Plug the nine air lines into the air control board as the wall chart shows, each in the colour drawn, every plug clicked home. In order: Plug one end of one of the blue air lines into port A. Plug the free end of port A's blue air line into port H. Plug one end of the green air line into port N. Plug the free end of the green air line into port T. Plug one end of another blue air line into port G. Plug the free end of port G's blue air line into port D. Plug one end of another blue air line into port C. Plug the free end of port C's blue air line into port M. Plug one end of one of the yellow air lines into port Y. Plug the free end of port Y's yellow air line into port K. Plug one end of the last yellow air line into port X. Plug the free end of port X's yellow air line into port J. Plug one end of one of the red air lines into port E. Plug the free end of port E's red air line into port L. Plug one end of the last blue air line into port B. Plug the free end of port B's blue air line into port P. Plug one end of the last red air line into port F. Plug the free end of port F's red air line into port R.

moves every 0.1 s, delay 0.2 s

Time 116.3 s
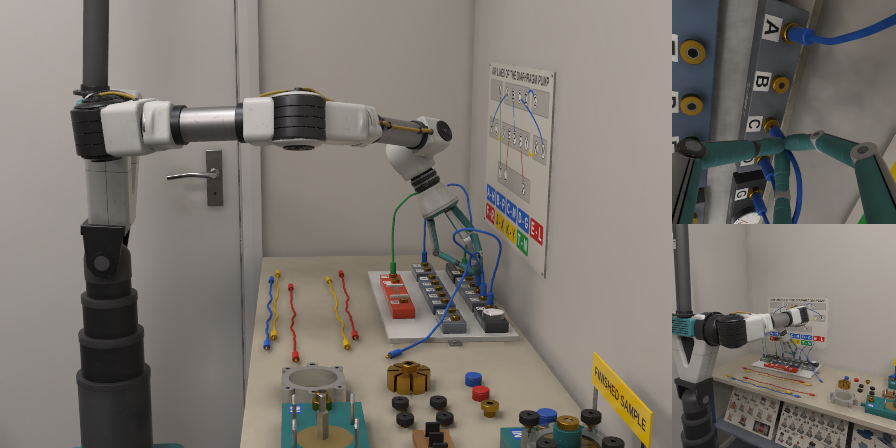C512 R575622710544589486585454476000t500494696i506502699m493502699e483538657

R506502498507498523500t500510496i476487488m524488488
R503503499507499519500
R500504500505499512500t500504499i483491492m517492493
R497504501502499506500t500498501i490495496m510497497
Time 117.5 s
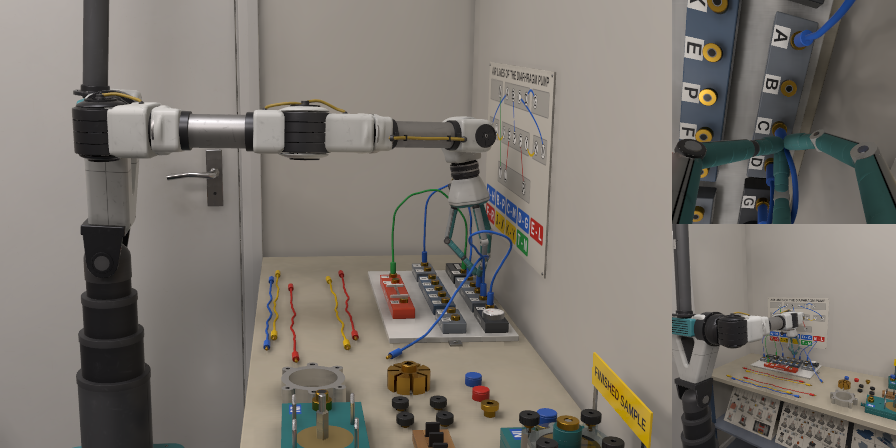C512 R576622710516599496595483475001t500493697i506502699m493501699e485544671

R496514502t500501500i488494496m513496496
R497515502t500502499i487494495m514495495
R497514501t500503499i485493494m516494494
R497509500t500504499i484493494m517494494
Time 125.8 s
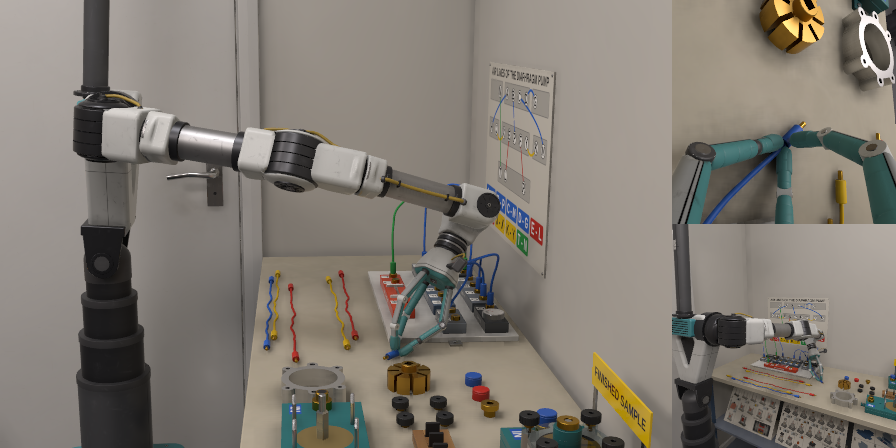C512 R530639638454574452412467534006t500492701i512507700m494503702e481555651

Rt500496501m498503499
Rt500494502m497504500
Rt500491503
Rt500489504i499499499m499499501
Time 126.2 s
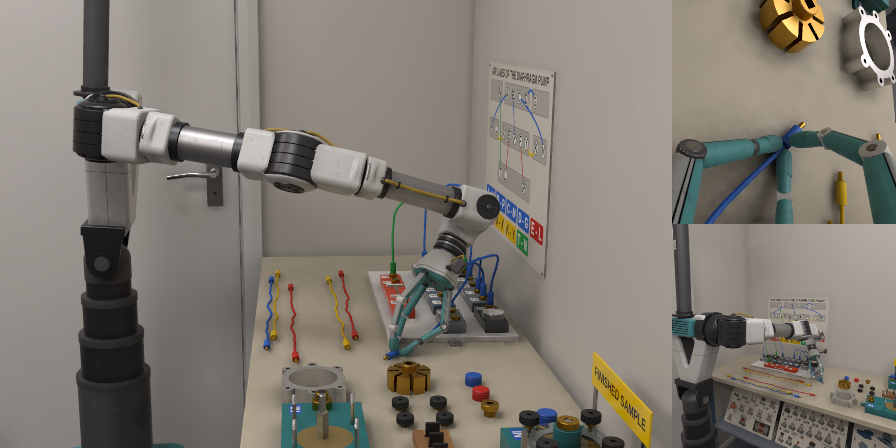C512 R529640638453574452412467534008t500492698i512507700m492506699e481555651

Rt500486505m500496502
Rt500485505m501495501
Rt500501501i499500501m501498500
Rt500505500i497498501m506497499
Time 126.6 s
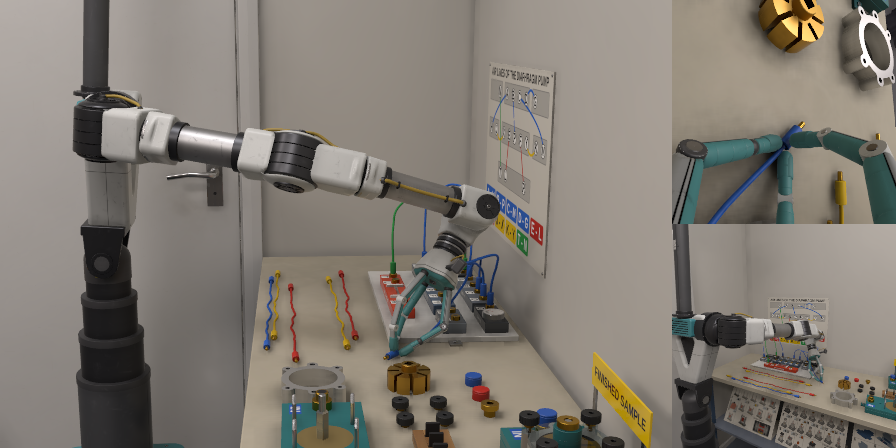C512 R529640638453574452412467534008t500490699i511506699m492505700e481555651

Rt500505500m506496499
Rt500505500i500499499
Rt500506500m502498499
Rt500502499i497498499m503497498
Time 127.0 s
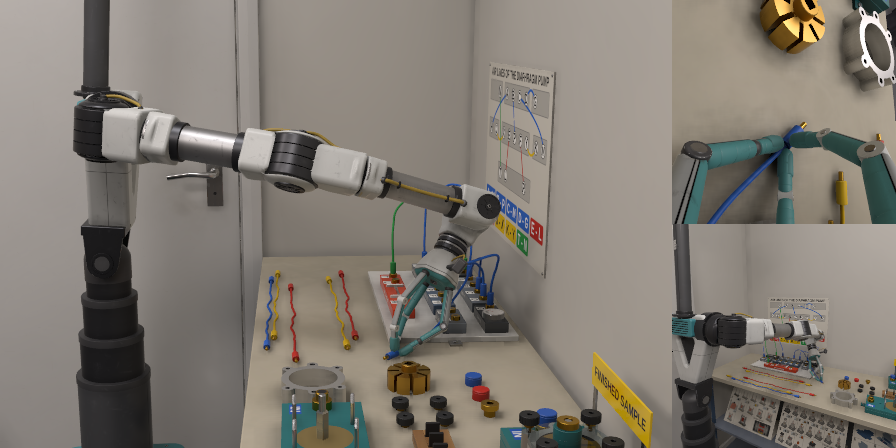C512 R530640638453574452412467534006t500493700i511507700m493505701e482555651

R497501501t500508497i489494497m511491495
R498493502m512490495
R500483504501500500500
R504470507504500497500t500508497
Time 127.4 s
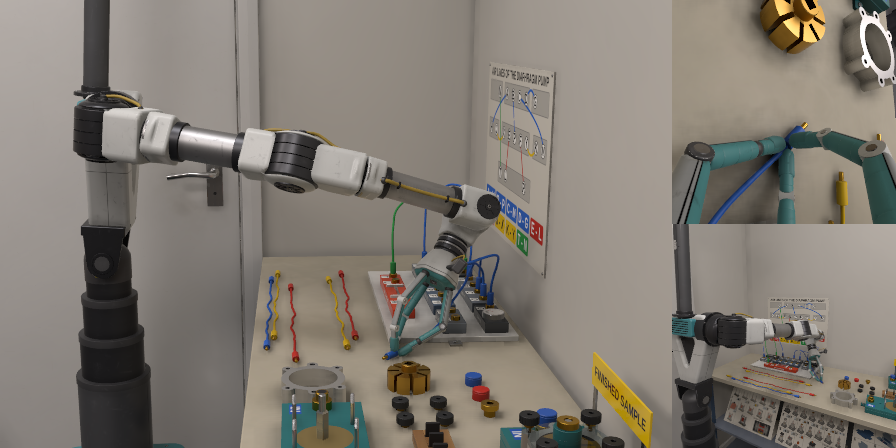C512 R530640638453574452412467534004t500495700i510506699m494506700e481555651

R508460510507500494500
R511457513514501488500i493496497
R514459516520501483500
R516464517525501479500
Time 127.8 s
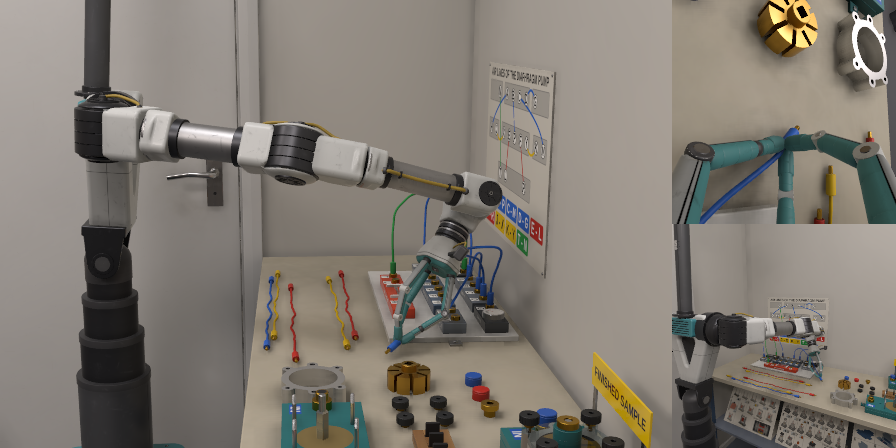C512 R532631640457579456411469532001t500495700i506503699m494506700e480547645

R516469518527501476500e471479442
R516473518528501476500
R515475518528501476500
R515477517528501476500
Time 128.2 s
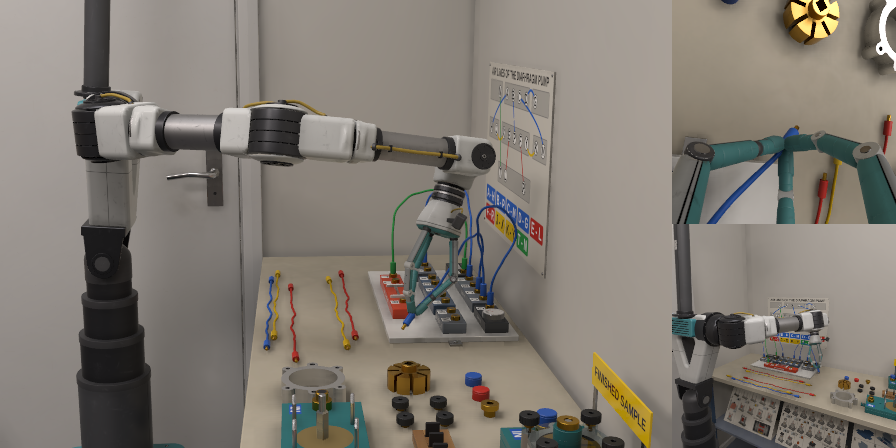C512 R539621647478596481405483526001t500495700i506503698m494506700e471538625

R516479517528500475500
R516482517528500476500
R517486517528500476500
R518494516525501479500
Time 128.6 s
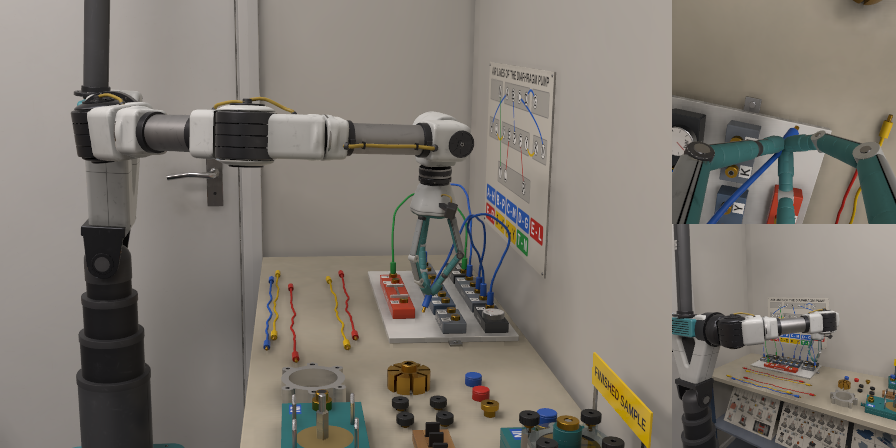C512 R547614655506599513403503524001t500495700i506503698m494506700e459540609

R518504513520501482500
R515513510513501488500
R512519506
R506515504
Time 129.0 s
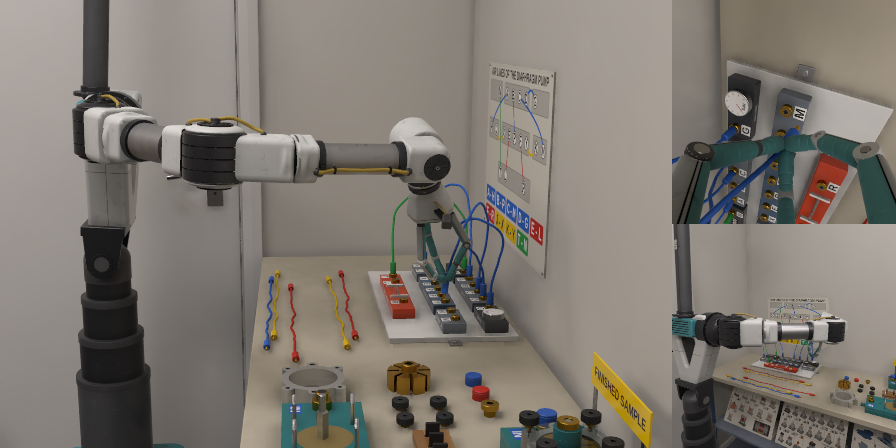C512 R555613662528588538406518528000t500495700i506503698m494506700e450548601

R502509503
hold
R499499501
hold
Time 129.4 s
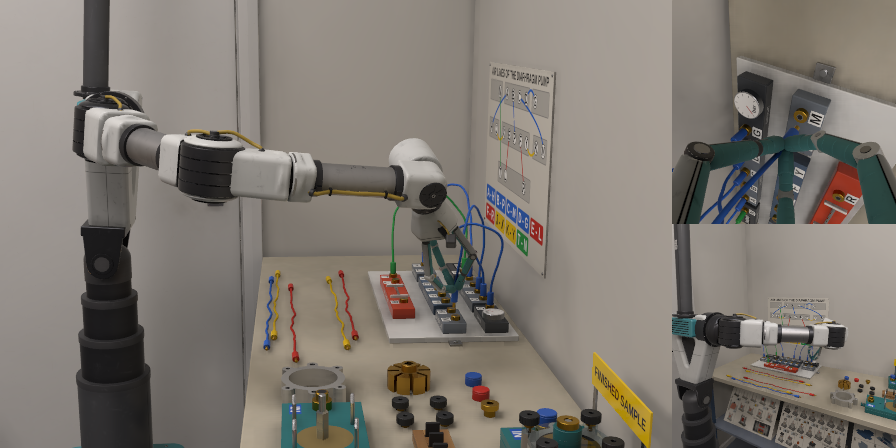C512 R557617663531586541406520529000t500495700i506503698m494506700e451550602

hold
hold
hold
R499498502
hold
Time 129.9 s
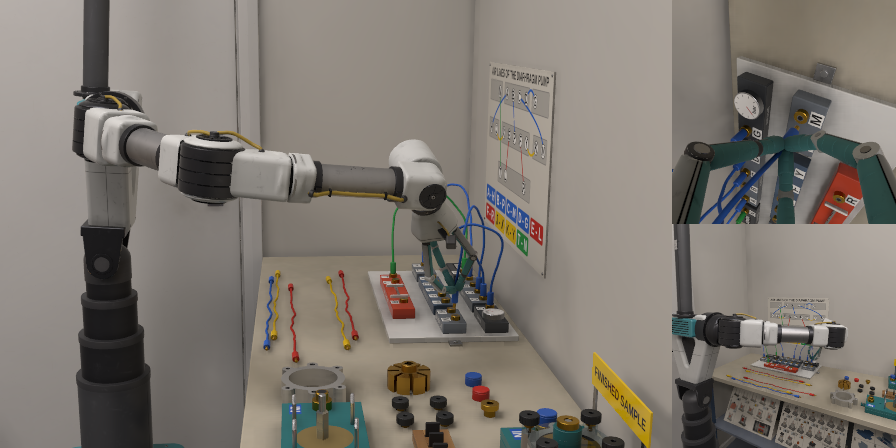C512 R557617663531586541406520529000t500495700i506503698m494506700e451550602

hold
R499499501
hold
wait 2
R499503498500500498500
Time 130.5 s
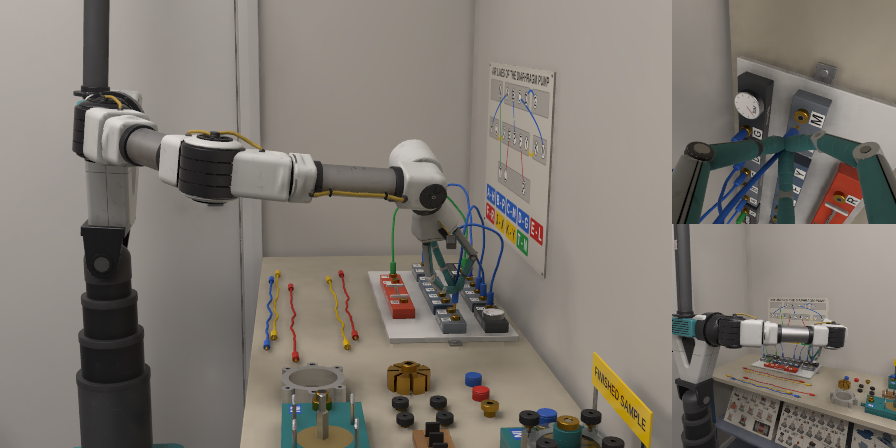C512 R558617663531586541406520529000t500495700i505503698m494506700e451550602

R498508496499499497500
R498509497
R499507501499500498500
R500504503
R499503504
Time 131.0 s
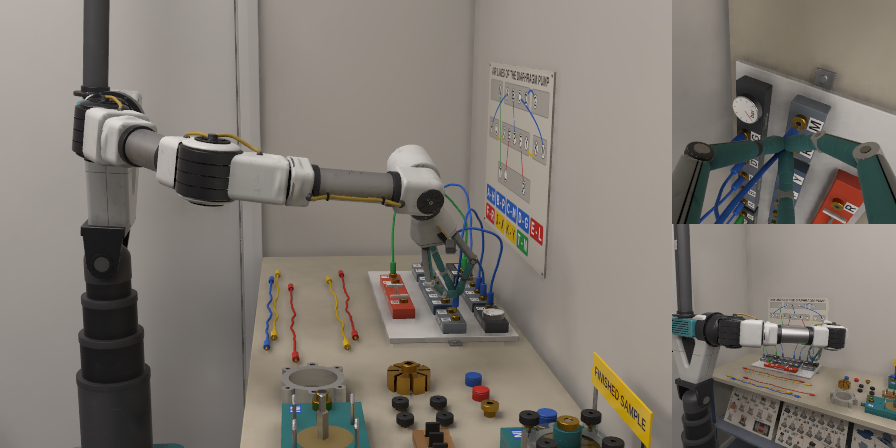C512 R558620662533585541407523528000t500495700i505503698m494506700e450551601

R499504503
R498505501
hold
hold
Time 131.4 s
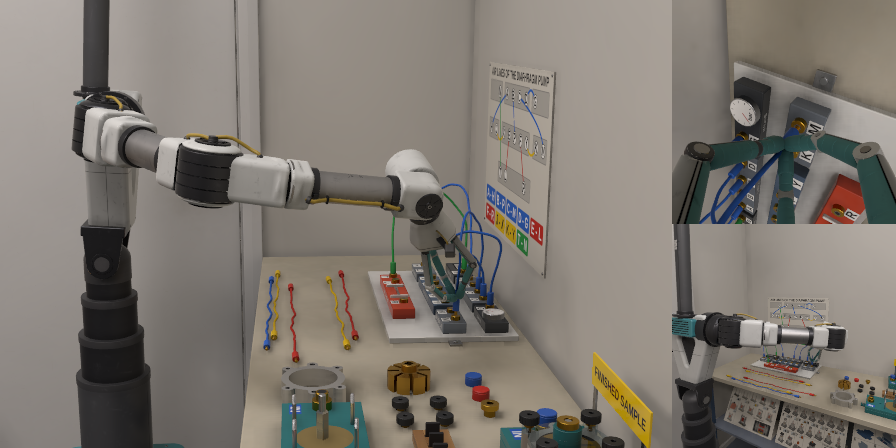C512 R558621663534585541407523528000t500494700i505503698m494506700e450552601

hold
R500503502494500505500
R501503504489501510500
R503503506484501513500
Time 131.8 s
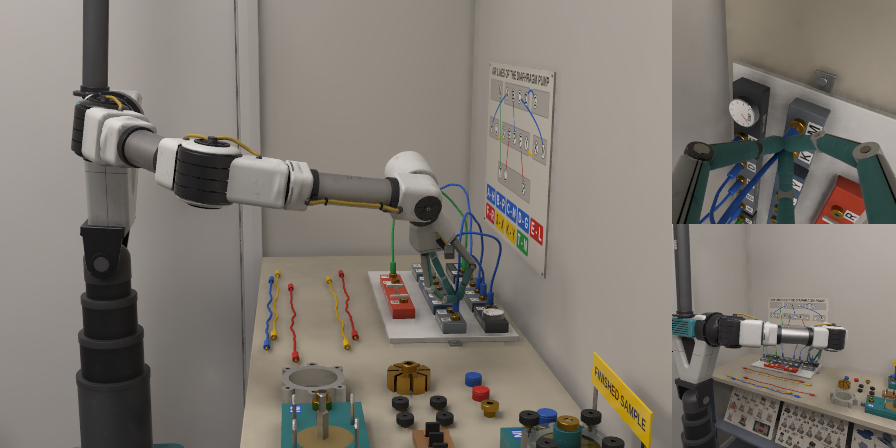C512 R558622662534585541407524528000t500494700i505503698m494505700e450552602

R503503506482501515500
R503502505481501515500
R503503504481502514500
R502503502486502510500
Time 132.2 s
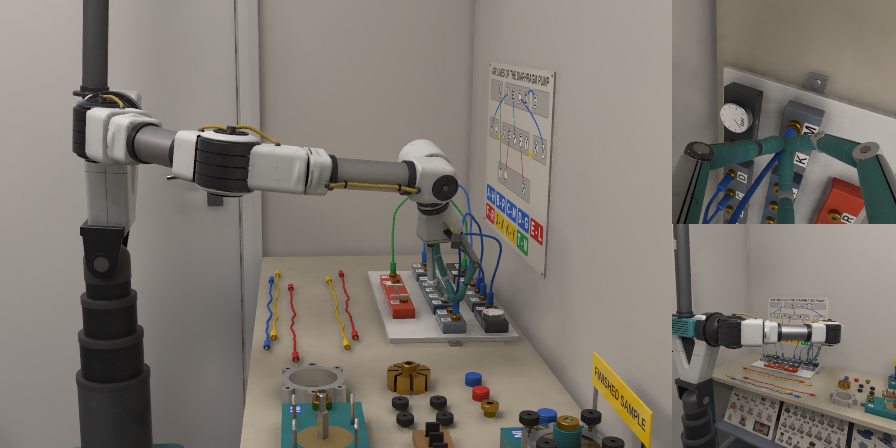C512 R558622663521594526405515526000t500494700i505503698m494505700e462547612

hold
hold
hold
hold
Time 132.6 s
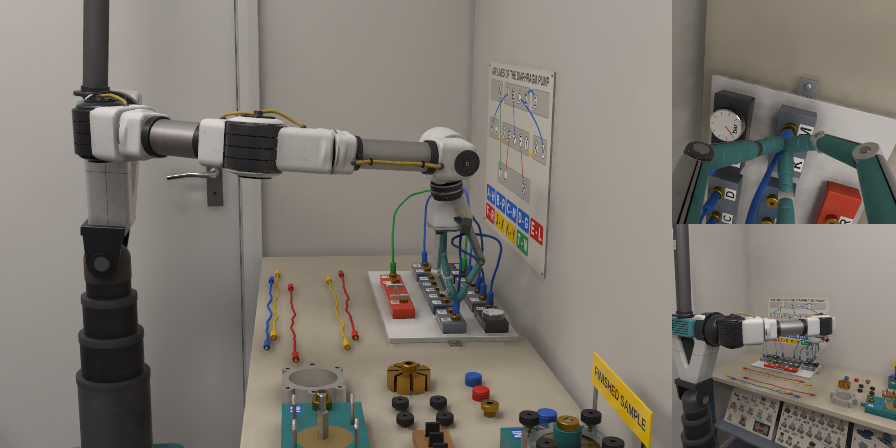C512 R559622664512598513404508526000t500494700i505503698m494506700e468544620

hold
R497505499
R497505500
R496508499
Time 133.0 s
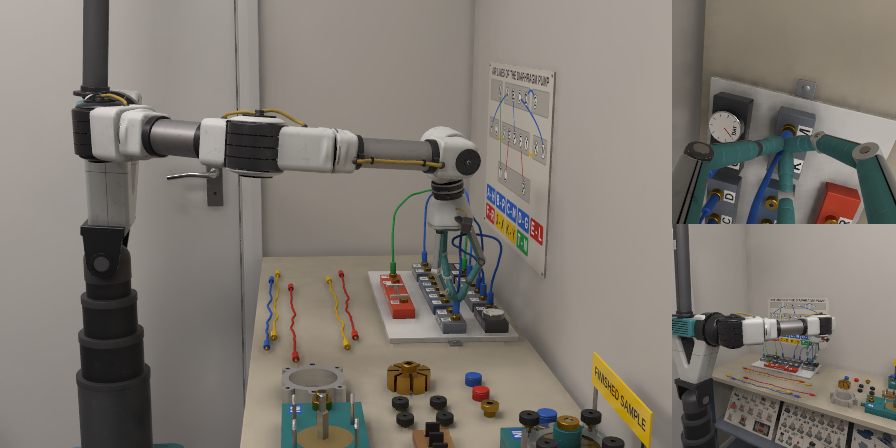C512 R558622663512599513404508526000t500494700i504503698m494506700e468544620

R497511499
R497514498
R498515498
R498516498
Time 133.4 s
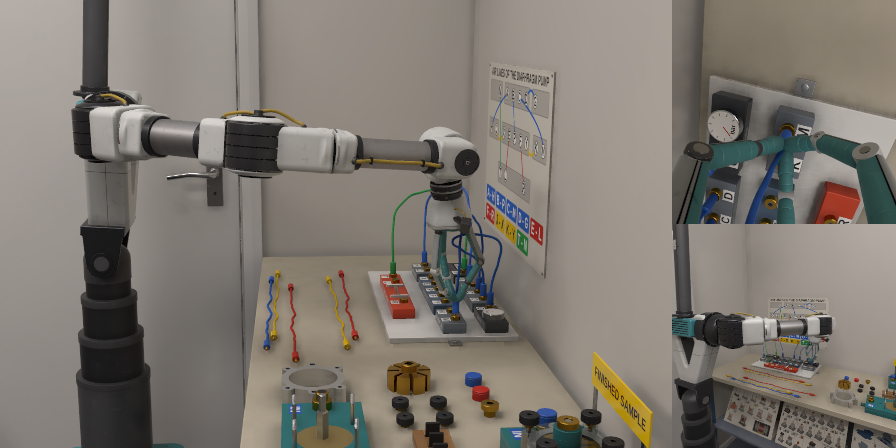C512 R558623664512598513404509526000t500494700i504503698m494506700e467544619

R498512499
R498510499t500509497i494496498m513490495e503501503
R498507499t500511496i492495497m515489494
R498502499t500512496i491494496m516488493
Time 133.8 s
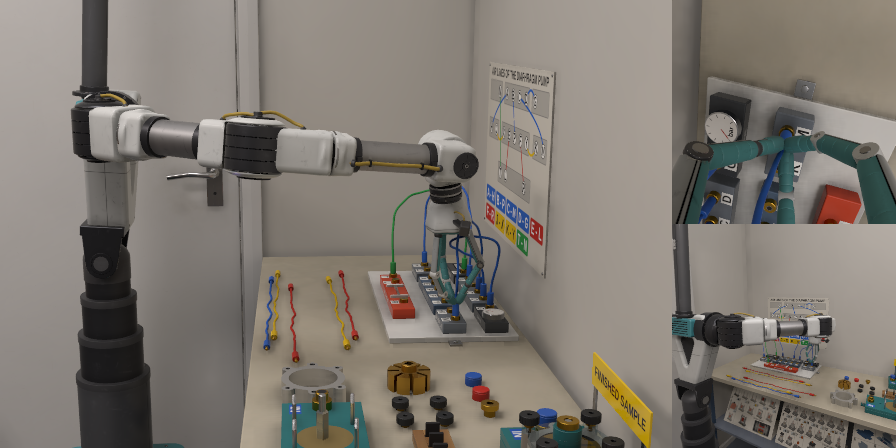C512 R558624664512598513404509526000t500494699i505503698m494506700e467544619

R498499499t500513495i490494495m517488492
R498497500t500514495i488493495m519487492
R498496500499500501500t500515495i488492495m520486491
Rt500512495i491494496m517488492
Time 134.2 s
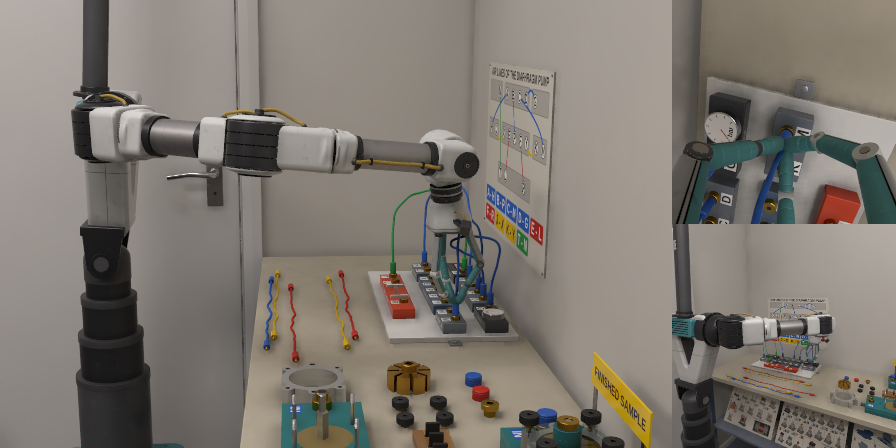C512 R558624664512599512404508526000t500495699i503503697m494506700e467543620

Rt500508497i497497498m511491495
Rt500509497i496497498m512491495
Rt500510496i494496497m514490494
Rt500511496i492495497m515489494
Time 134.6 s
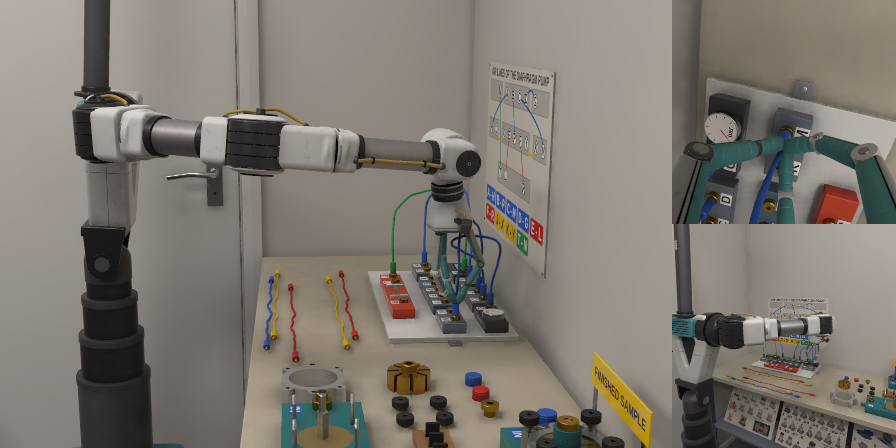C512 R558623663511599512404507526000t500494700i504503697m494505700e468543620

Rt500513495i491494496m517489492
Rt500510496i493495497m514490493
R498499500t500502497i501500499m505495496
Rt500492499i509504501m495501498
Rt500489500i511506502m491504499
R496496498t500490501i509505502m491504500
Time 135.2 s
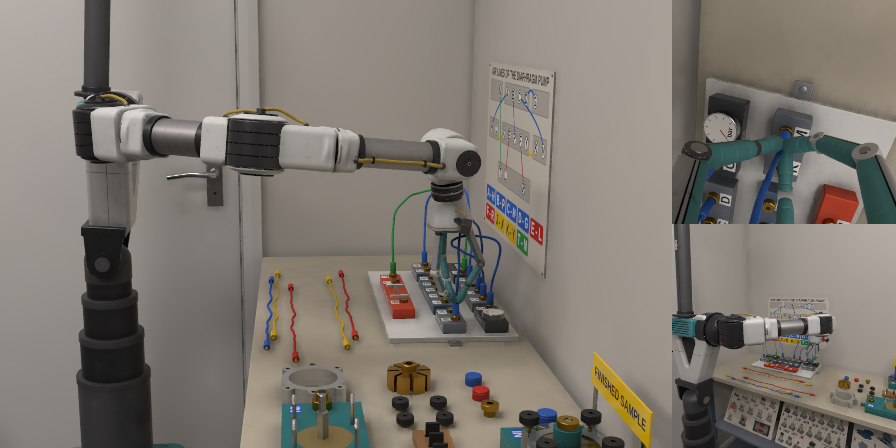C512 R558623663511599512404507526004t500491698i506503697m493506699e468543620

R491493494t500496501
R482489492m499500500
R472485496
R463481507500499500500
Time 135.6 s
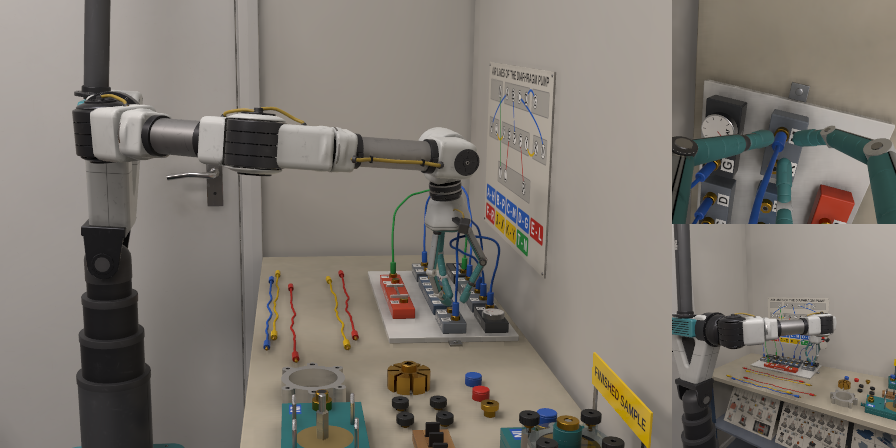C512 R555622661511599511404508526022t500482700i515508699m484509699e466542617

R456480521500497500500
R454478531502491500500
R455476534504481500500
R458480537507471499500
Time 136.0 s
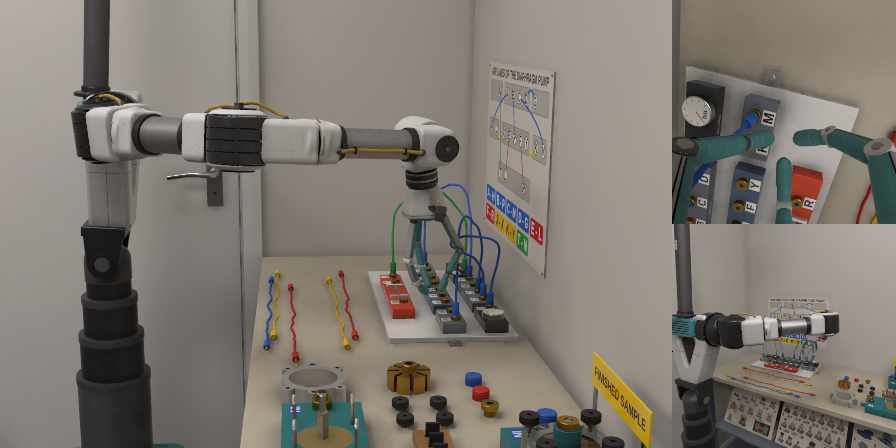C512 R542616666511599512403508522022t500482700i515508699m485509699e459539609

R463489542508465497500
R467499548509462496500
R470505553510462495500e502512501
R471508556510462493500e503513503
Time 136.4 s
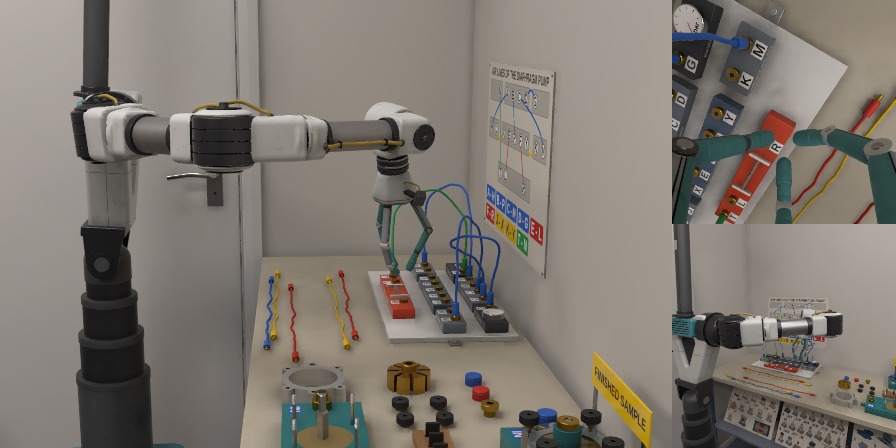C512 R529611680508597524401511487022t500482700i515508699m485509699e456540606

R471509557511462492500e504515504
R471509557512463490500
R471510556512463489500
R471511556513464487500
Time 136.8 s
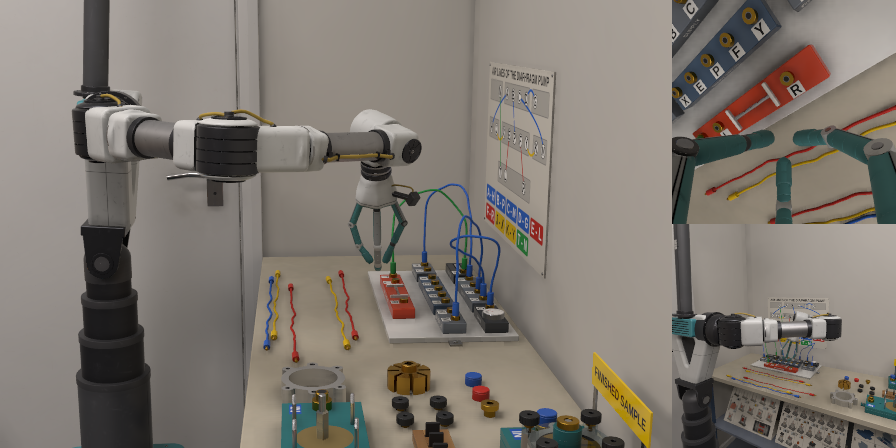C512 R519614700502593537418523448022t500482700i515508699m485509699e457544608

R472511556513465486500
R471513556513466485500
R472515556514466483500
R473519554514467482500e506529512
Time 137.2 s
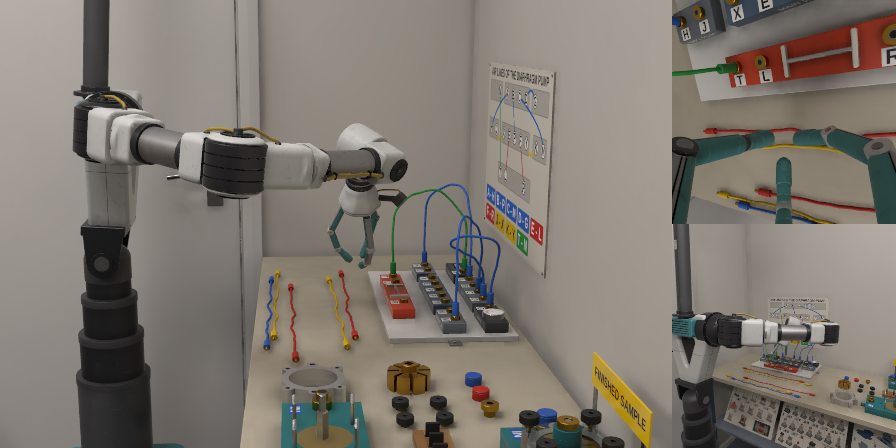C512 R510618719498586550451543424022t500482700i515508699m485509699e460552611

R475521550514470482500e504530511
R477521545513473483500e504528512
R480519538511477485500
R485514528508484488500
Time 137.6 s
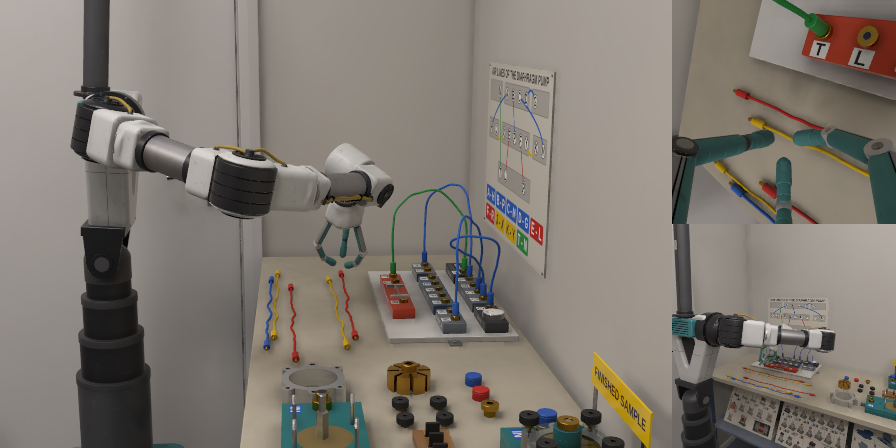C512 R501625737494579562490561421022t500482700i515508699m485509699e462561615

R491508516505491493500
hold
hold
hold
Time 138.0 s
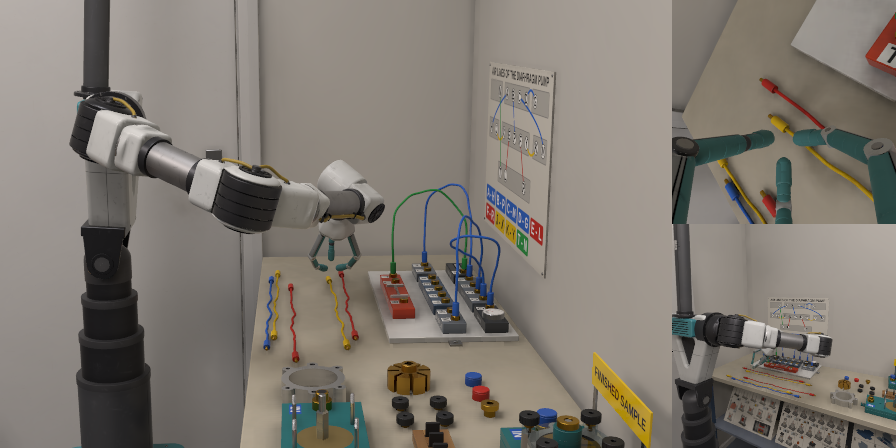C512 R498628745493575566508567426022t500482700i515508699m485509699e463566618

hold
R499499501
hold
R499500501
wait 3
R498506510500497500500
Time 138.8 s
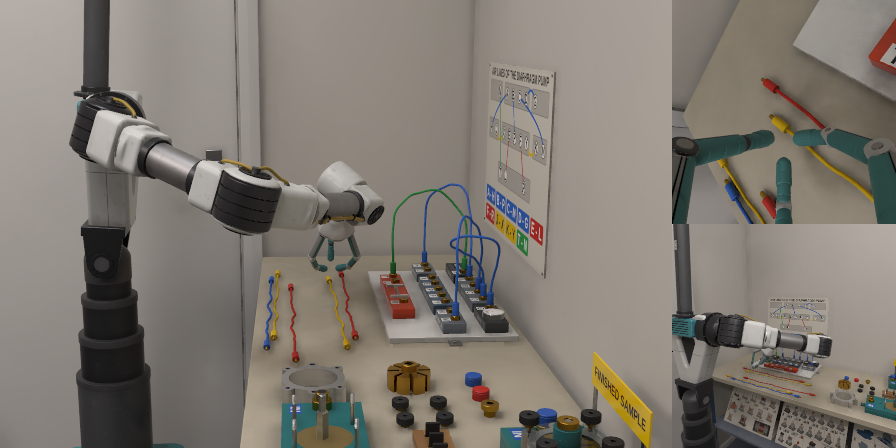C512 R498628745493574567508567426022t500482700i515508699m485509699e463567618

R498513519501495500500
R498520525501494500500
R498522523501494500500
R498521516
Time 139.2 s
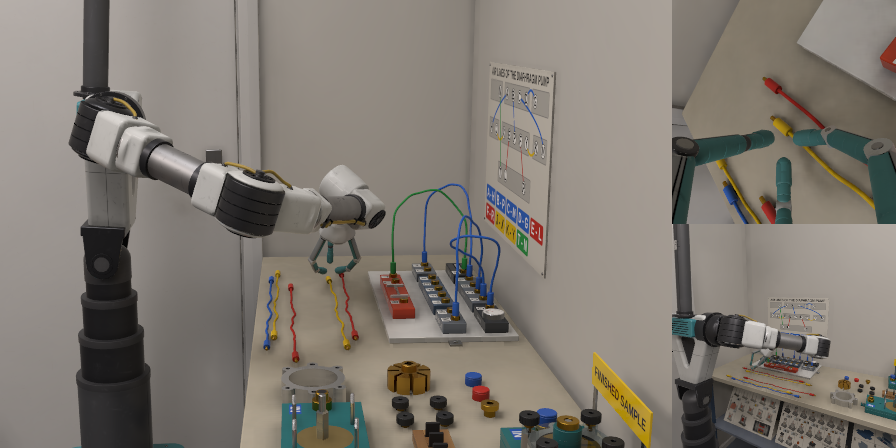C512 R497632749489574567511568427022t500482700i515508699m485509699e465570622

R498518509
R498512504
hold
R499501501
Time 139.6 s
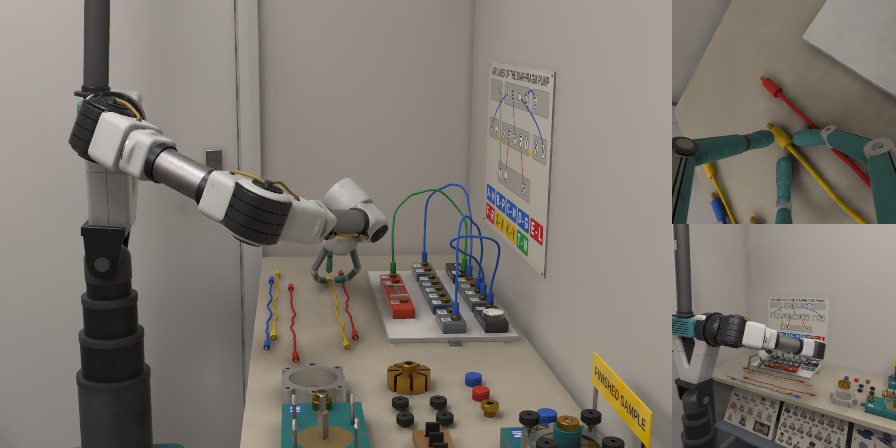C512 R497639753487573567513568428022t500482700i515508699m485509699e466574626

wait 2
R499501502m500500501
R499502503
Ri501501501m500501501
hold
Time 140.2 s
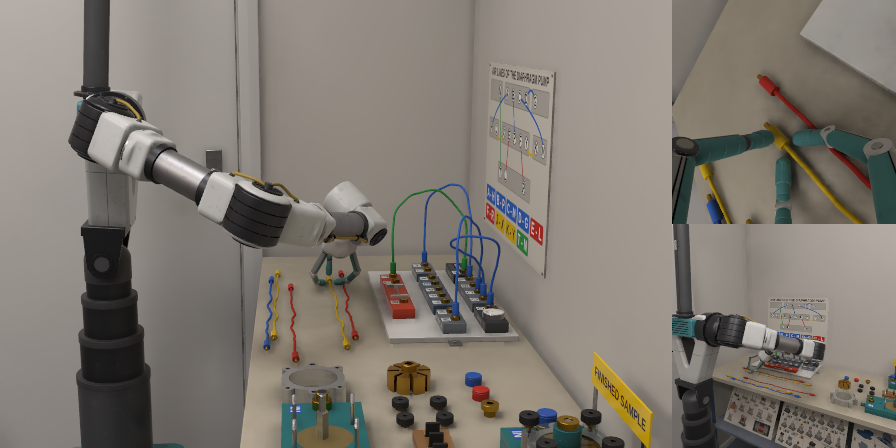C512 R497639754487573567514568428020t500482700i514508699m485507699e466574626

Rm500503501
Ri502503502
hold
Rm499504500
Ri489496500m512496500
Ri488496501m512497501
Ri488497501m511498502
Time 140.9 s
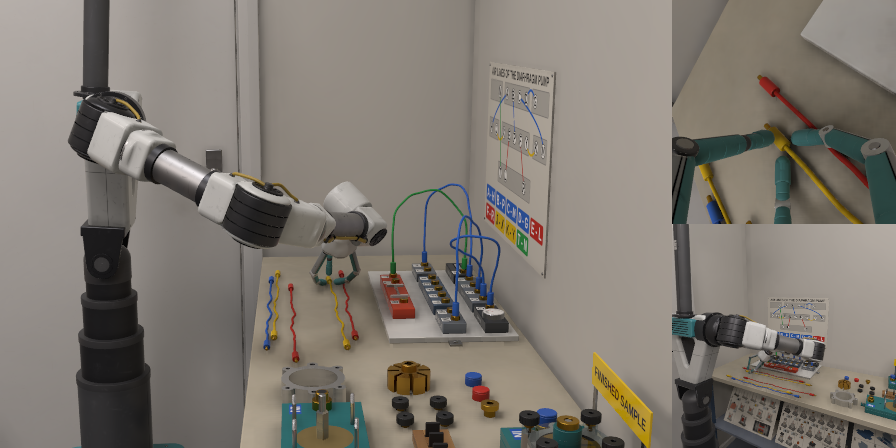C512 R497639754487573567514568428017t500482700i512506700m488506699e466574627

Ri488498499m510499500
Ri489500496m510500498
Ri494504496m508502496
hold
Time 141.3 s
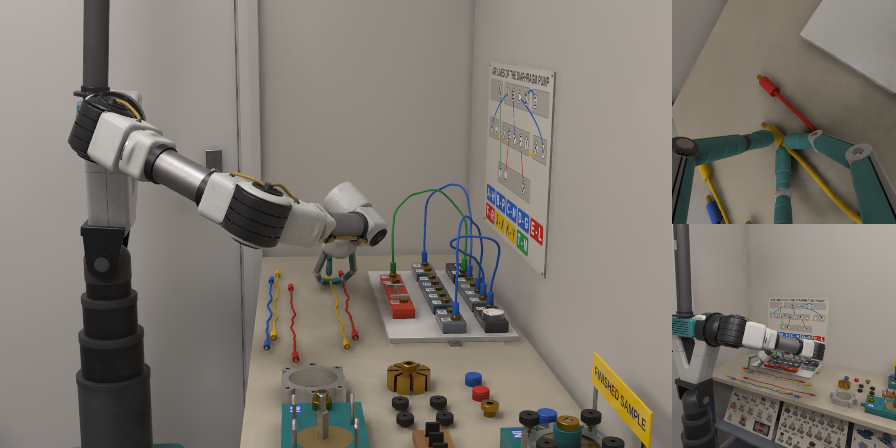C512 R497639754487573567514568428008t500482700i507502702m493503702e466574627

hold
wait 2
Rt500504500i496498500m501499500
Rt500506500i494497500
Rt500506499i498500499
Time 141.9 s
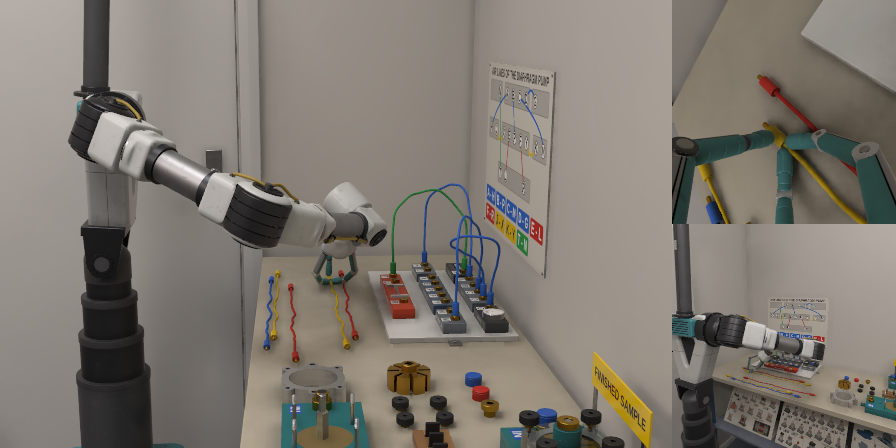C512 R497640754487573567514568428009t500483700i508504700m494504700e466575627

Rt500506500
Rt500508497i487494495m512495495
R499500501m512494495
R498499501
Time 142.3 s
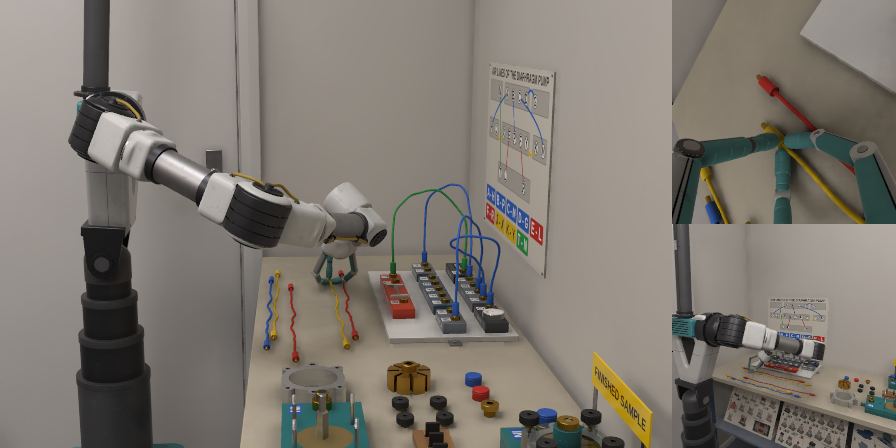C512 R497640754487573567514568428005t500489700i508503700m493503700e466575627

R494491500i487494495
R488481500
R484470499
R482466498
